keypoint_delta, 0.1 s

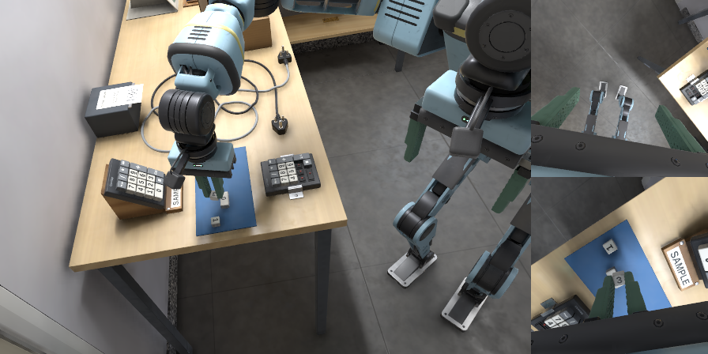R -168 604 473, -1 100 0, -99 -1 16, 16. L 198 392 309, 0 100 0, -68 0 73, 110. Base. Camera 663, -8 77 64, 99 10 0

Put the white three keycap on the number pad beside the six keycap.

R540491518484500499519500505 L500500500 B500500500
